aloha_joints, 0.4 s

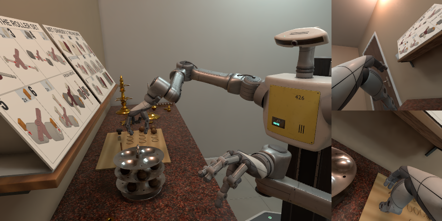R joints 82 84 -84 119 59 -73 93, 654 -394 172, 2 4 -100, 86 -51 0, 47, tips 13 19 134, 25 83 136, 7 83 136, -11 43 71. L joints 41 47 -48 115 -33 -71 94, 722 213 237, 89 2 -46, -44 -23 -87, 104, tips 9 10 133, 25 -111 135, 7 -113 136, -11 -44 71. Torso joints 579. Base. Camera 1027 575 558, -46 -85 -27, -87 49 -5
[0.717, 0.822, -0.829, 2.003, -0.582, -1.243, 1.640, 1.00, 0.009, 0.010, 0.133, 0.025, -0.111, 0.135, 0.007, -0.113, 0.136, -0.011, -0.044, 0.071, 1.438, 1.465, -1.461, 2.075, 1.037, -1.272, 1.621, 0.46, 0.013, 0.019, 0.134, 0.025, 0.083, 0.136, 0.007, 0.083, 0.136, -0.011, 0.043, 0.071, 0.579, 0.000, 0.000, 0.000]

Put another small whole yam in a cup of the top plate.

[0.718, 0.821, -0.829, 2.003, -0.581, -1.245, 1.638, 1.00, 0.009, 0.010, 0.133, 0.026, -0.113, 0.135, 0.006, -0.113, 0.136, -0.011, -0.044, 0.071, 1.322, 1.721, -1.475, 2.129, 1.019, -1.155, 1.564, 0.46, 0.013, 0.019, 0.134, 0.025, 0.083, 0.136, 0.007, 0.083, 0.135, -0.011, 0.044, 0.071, 0.579, 0.000, 0.000, 0.000]
